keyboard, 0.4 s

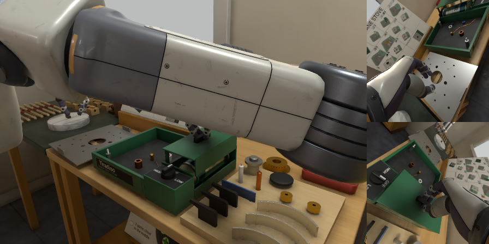R 41 266 636, 14 98 14, -76 1 65, 9, tips 15 34 124, 24 58 125, 6 58 126, -10 42 56, -22 42 51. L -382 254 837, 0 100 0, -97 0 -25, 24, tips 15 -27 124, 24 -66 125, 7 -67 125, -10 -40 66, -21 -39 59. Base. Camera 1186, -1 34 94, 100 3 0

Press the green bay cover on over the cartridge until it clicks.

R> f9 x9
